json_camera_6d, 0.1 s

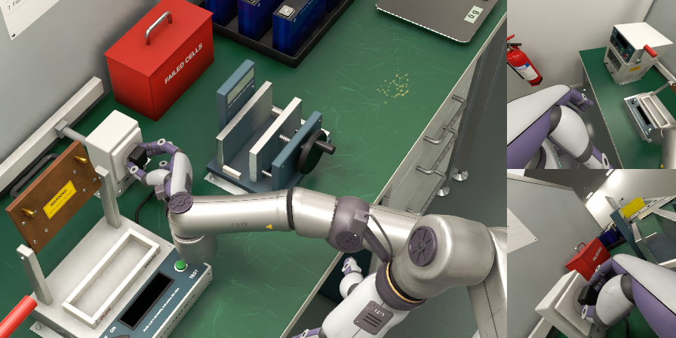R -227 -21 1674, -82 -25 52, 52 -70 49, 29, tips 16 29 136, 25 75 138, 6 74 137, -11 28 72. L 99 184 1125, -19 1 98, 51 -85 11, 106, tips 17 12 136, 28 -115 137, 5 -116 138, -18 -116 134. Camera 2227, -1 -62 -79
{"right": {"position": [-0.227, -0.021, 1.674], "rotation": [-0.243, -0.669, -0.702, 0.518, -0.702, 0.489], "gripper": 0.029, "thumb": [0.016, 0.029, 0.136], "index": [0.025, 0.075, 0.138], "middle": [0.006, 0.074, 0.137], "ring": [-0.011, 0.028, 0.072]}, "left": {"position": [0.099, 0.184, 1.125], "rotation": [-0.840, -0.520, -0.156, 0.509, -0.854, 0.106], "gripper": 0.106, "thumb": [0.017, 0.012, 0.136], "index": [0.028, -0.115, 0.137], "middle": [0.005, -0.116, 0.138], "ring": [-0.018, -0.116, 0.134]}}

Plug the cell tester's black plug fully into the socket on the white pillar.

{"right": {"position": [-0.235, -0.023, 1.678], "rotation": [-0.241, -0.672, -0.701, 0.511, -0.701, 0.497], "gripper": 0.015, "thumb": [0.024, 0.073, 0.116], "index": [0.023, 0.051, 0.130], "middle": [0.005, 0.051, 0.126], "ring": [-0.011, 0.028, 0.071]}, "left": {"position": [0.099, 0.183, 1.126], "rotation": [-0.840, -0.520, -0.155, 0.509, -0.854, 0.106], "gripper": 0.106, "thumb": [0.017, 0.012, 0.136], "index": [0.028, -0.115, 0.137], "middle": [0.005, -0.116, 0.138], "ring": [-0.018, -0.116, 0.134]}}
